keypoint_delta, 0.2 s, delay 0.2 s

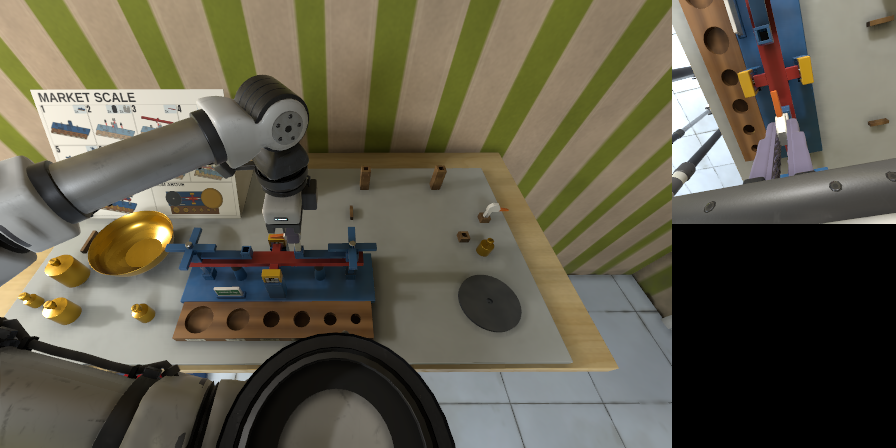R -74 399 291, -1 100 -1, -1 1 100, 9. Base. Head 0 52. Camera 587, 0 79 61, 100 0 0

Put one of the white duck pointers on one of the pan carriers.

R501513499500499510500499492 B500500500 E500500
